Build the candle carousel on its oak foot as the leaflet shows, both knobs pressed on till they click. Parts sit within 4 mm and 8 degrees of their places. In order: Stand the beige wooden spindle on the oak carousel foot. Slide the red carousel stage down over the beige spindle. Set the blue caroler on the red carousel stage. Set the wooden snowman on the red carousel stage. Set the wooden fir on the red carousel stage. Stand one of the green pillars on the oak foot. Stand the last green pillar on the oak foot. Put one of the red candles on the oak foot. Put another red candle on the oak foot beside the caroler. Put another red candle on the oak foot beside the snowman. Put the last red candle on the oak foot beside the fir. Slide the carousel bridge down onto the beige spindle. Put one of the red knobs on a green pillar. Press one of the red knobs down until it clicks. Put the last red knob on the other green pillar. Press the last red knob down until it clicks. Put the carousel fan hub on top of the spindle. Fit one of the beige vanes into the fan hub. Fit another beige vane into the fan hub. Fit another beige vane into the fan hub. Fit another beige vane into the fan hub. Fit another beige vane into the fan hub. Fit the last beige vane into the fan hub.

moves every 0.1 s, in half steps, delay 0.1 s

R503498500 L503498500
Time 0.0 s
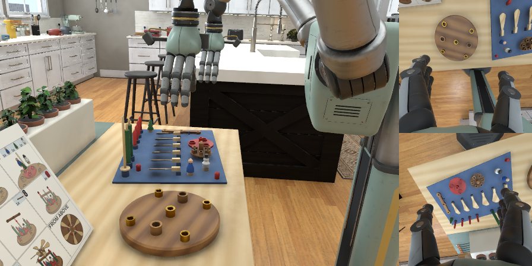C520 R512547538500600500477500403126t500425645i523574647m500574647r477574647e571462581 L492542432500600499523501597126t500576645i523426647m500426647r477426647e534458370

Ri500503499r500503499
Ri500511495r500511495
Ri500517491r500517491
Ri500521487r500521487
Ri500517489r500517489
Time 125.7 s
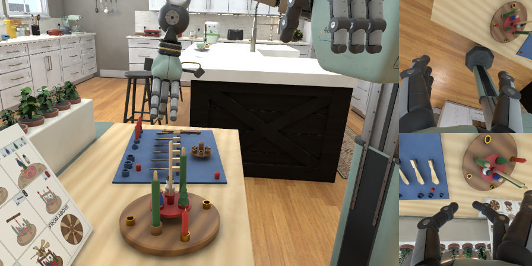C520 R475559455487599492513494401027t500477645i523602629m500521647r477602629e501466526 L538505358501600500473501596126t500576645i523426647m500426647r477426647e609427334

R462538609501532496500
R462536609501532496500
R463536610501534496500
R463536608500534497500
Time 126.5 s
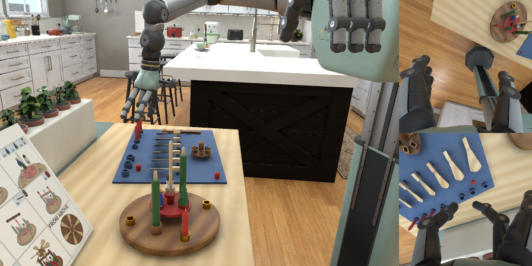C520 R457576503491600497463494407027t500477645i523602629m500521647r477603629e509477554 L538505358501600500473501596126t500576645i523426647m500426647r477426647e609426334

R463536610500534497500
R462536609497534498500
R464536606497532498500
R464534606498532499500e497520500
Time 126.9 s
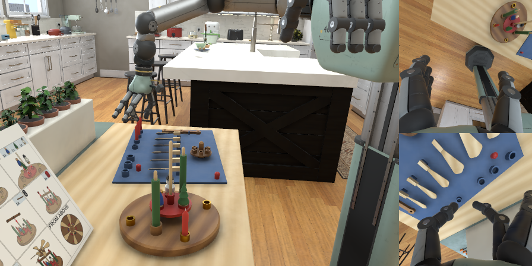C520 R449585526494600497441494420027t500477645i523602629m500521647r477603629e513483560 L538505358501600499473501596126t500576645i523426647m500426647r477426647e609426334

R465532602498532499500e490518490
R468530594498528499500
R477524573498522499500t500501500
R484518551500516500500
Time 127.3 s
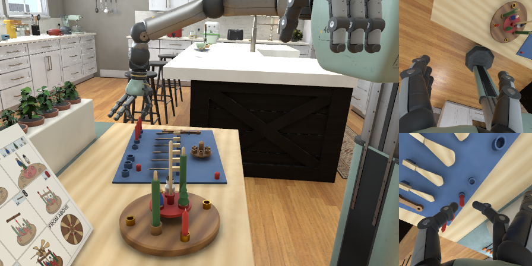C520 R442591546495600496426494433027t500477645i523602629m500521647r477603629e512488559 L538505358501600499473501596126t500576645i523426647m500426647r477426647e609426334

R492510527500510500500
R500506507
hold
hold
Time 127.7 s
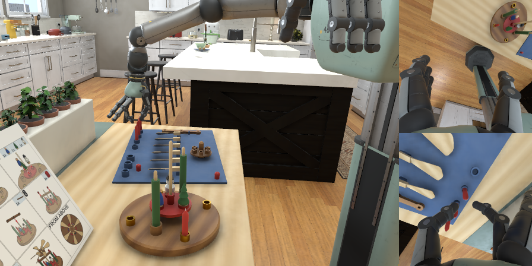C520 R439595553496600496420494440026t500478645i523602629m500521647r477603629e511491556 L538505358501600499473501596126t500576645i523426647m500426647r477426647e609426334

hold
R503498500
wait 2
R504498498
R504498495
hold
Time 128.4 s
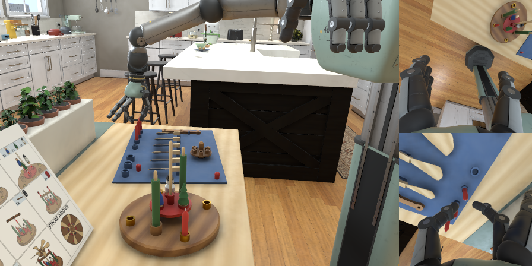C520 R439595553495600496420494440026t500478645i523602629m500521647r477603629e511491556 L538505358501600499473501596126t500576645i523426647m500426647r477426647e609426334

R504496498
hold
hold
R502510497
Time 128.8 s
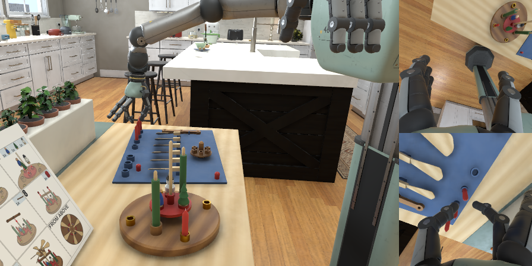C520 R439595553495600496420494440026t500478645i523602629m500521647r477603629e511491556 L538505358501600499473501596126t500576645i523426647m500426647r477426647e609426334

R501524496
R501532496500498503500
R502534497
R504530498500500500500
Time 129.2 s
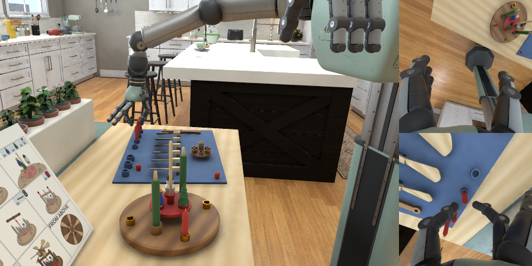C520 R439599552495600496421494439026t500478645i523602629m500521647r477603629e510494555 L538505358501600499473501596126t500576645i523426647m500426647r477426647e609426334

R503522500
R503512500
hold
hold
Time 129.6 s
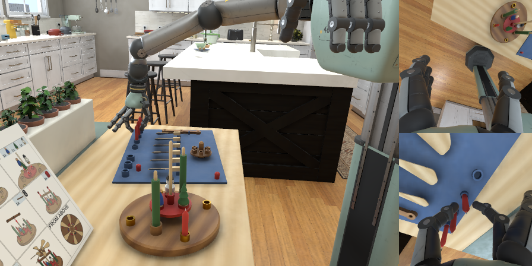C520 R439605552495600496421494439026t500478645i523602629m500521647r477603629e510498553 L538505358501600499473501596126t500576645i523426647m500426647r477426647e609426334

Rt500501500m500498500
Rt500502500m500496499r500499501
Rt500506498i500496503m500489496r500496504
Rt500501500i500501500m500498500r500499500
Ri500501499m500502501r500501499
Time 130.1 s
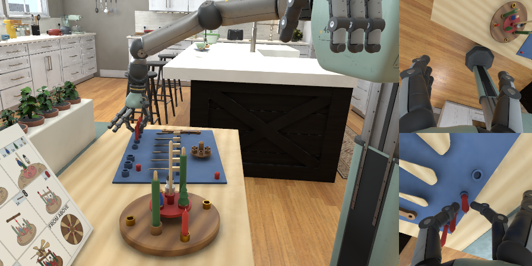C520 R439605552495600496421494439017t500481644i523601631m500515645r477601630e510497553 L538505358501600499473501596126t500576645i523426647m500426647r477426647e609426334

Rr500502498
Rt500499501
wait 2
R503500500
R502502501t500502500m500499500
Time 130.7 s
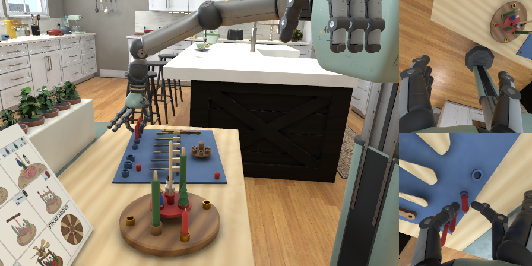C520 R439605552495600496421494439022t500479645i523602629m500519646r477602629e510497553 L538505358501600499473501596126t500576645i523426647m500426647r477426647e609426334

Rt500505500m500495500
Rt500505500
Rt500505500m500495500
Rt500505500m500495500
